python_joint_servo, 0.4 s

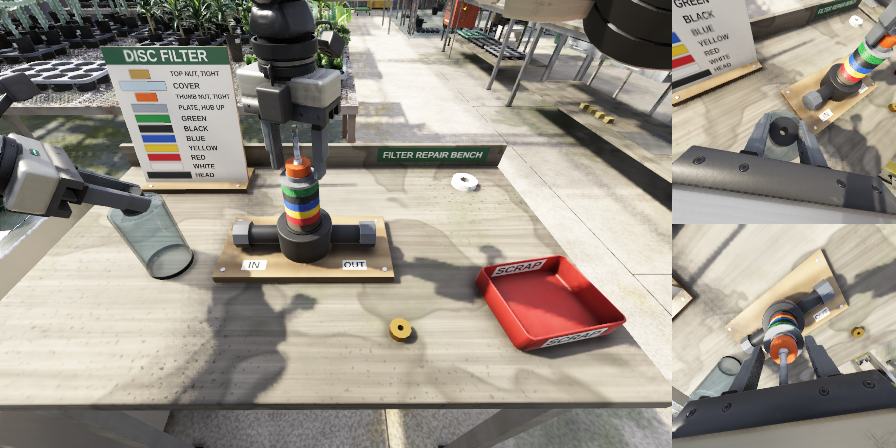R joints 117 -2 -107 65 122 -87 84, 467 53 182, -1 0 -100, -38 -92 0, 57. L joints 106 89 -101 119 106 -51 -19, 440 290 146, 50 -49 -71, -70 -71 0, 35. Torso joints 364. Base. Head 0 43. Camera 123 0 391, 73 0 -69, 0 -100 0
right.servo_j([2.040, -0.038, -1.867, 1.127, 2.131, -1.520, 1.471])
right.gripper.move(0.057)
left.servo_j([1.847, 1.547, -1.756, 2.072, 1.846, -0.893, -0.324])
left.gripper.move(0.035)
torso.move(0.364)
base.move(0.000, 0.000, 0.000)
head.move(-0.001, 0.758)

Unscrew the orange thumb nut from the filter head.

right.gripper.move(0.045)
left.servo_j([1.847, 1.547, -1.756, 2.072, 1.844, -0.895, -0.323])
left.gripper.move(0.025)
